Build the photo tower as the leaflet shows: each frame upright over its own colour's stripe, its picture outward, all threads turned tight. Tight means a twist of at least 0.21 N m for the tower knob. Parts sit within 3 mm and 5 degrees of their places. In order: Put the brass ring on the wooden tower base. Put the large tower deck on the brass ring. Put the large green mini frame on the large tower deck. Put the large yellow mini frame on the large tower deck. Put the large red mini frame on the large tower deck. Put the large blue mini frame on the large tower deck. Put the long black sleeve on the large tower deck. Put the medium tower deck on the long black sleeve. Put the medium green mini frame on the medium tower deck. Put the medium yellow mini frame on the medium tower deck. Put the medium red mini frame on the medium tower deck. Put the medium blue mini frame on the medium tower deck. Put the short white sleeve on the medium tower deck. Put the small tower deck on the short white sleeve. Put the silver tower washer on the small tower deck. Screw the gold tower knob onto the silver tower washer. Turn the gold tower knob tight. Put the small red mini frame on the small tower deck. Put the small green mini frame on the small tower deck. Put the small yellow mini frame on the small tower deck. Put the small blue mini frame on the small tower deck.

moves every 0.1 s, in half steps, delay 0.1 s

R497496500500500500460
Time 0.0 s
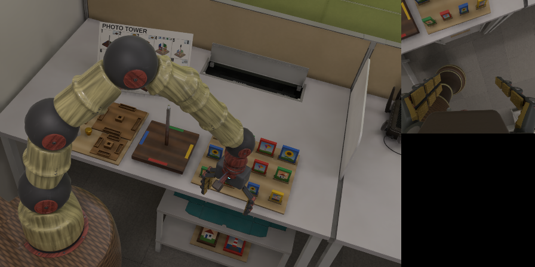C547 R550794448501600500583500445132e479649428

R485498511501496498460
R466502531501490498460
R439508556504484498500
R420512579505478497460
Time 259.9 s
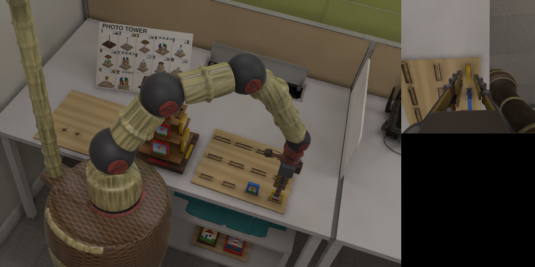C547 R610845500500600500467500406030e549693479

R496534499
R496522499
R497508500
hold
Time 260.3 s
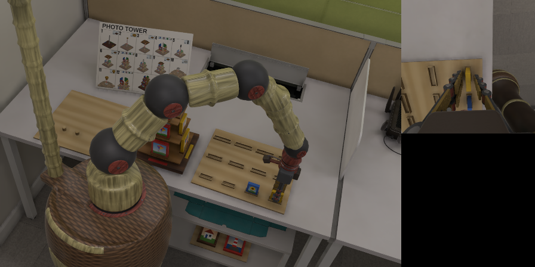C547 R610851500500600500467500406030e551697479

hold
R497496500500500500470
hold
hold
hold
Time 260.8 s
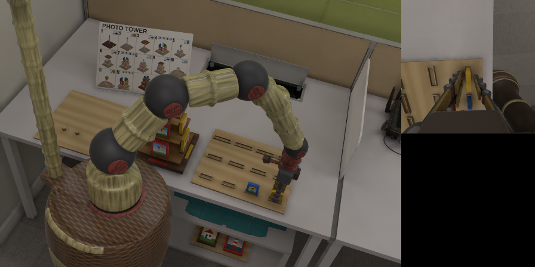C547 R610851500500600500467500406024e551697479

hold
hold
hold
hold
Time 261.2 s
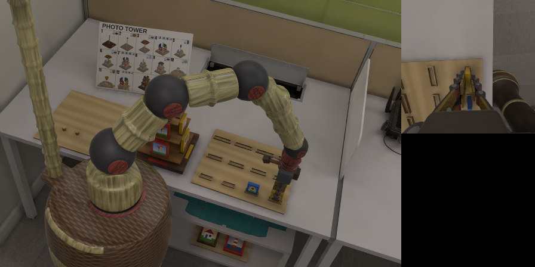C547 R610851500500600500467500406011e551697479

hold
hold
R498474499
R496450499
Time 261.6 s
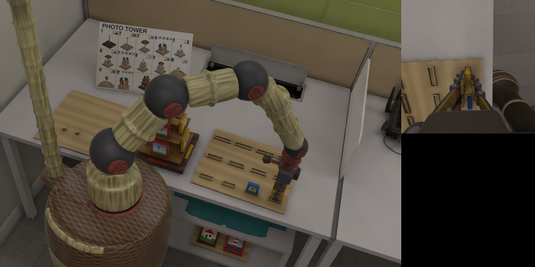C547 R609851500499600500467500406011e551696479

R490416505498496499500
R475400511500490500500
R454392527500478500500
R429400537499468502500
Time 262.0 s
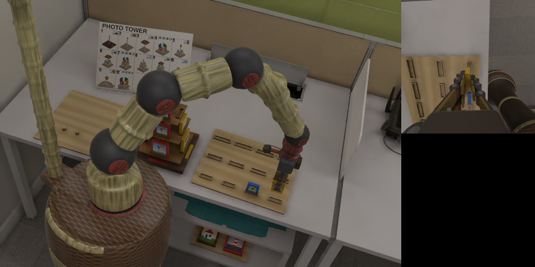C547 R605832502501600501474501403011e542682478

R409416552499458502500
R398430558499454502500
R392440560500450503500
R392442560500450503500
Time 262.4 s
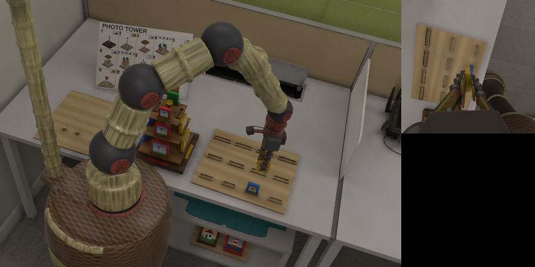C547 R586818514501600500505500400011e526668482

R392442560500448503500
R392444560500448503500
R392444560500448503500
R390444562500450503500
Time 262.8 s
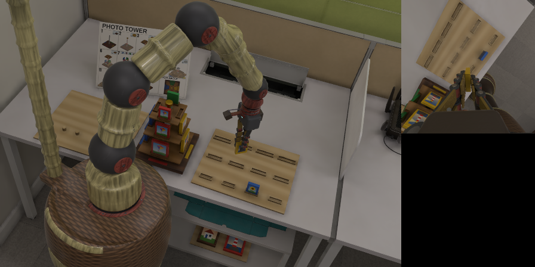C547 R565807526501600500539499408011e510658484

R390442562499450502500
R392442560500450503500
R392442560500448503500
R392444560500448503500
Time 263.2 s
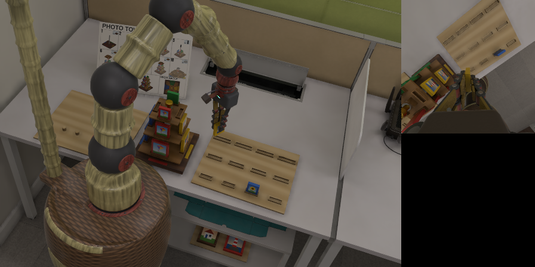C547 R543796539502600499568498427011e494651484

R393444562500448503500
R394444560500450503500
R403448557500454503500
R411460550500458503500
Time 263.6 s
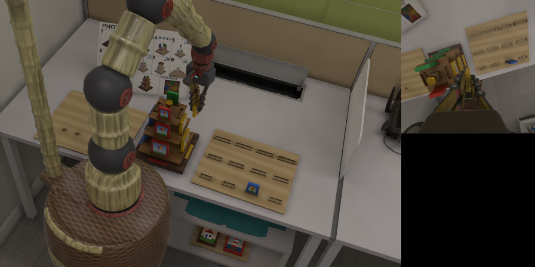C547 R522785551502600499589497455011e483646483

R434488538502466504500
R455518525502476504500
R478536510
R492534504502496501500
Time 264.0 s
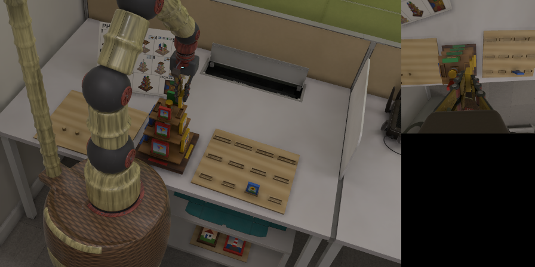C547 R512787557501600499596499471011e480647487

R498520499
hold
hold
hold
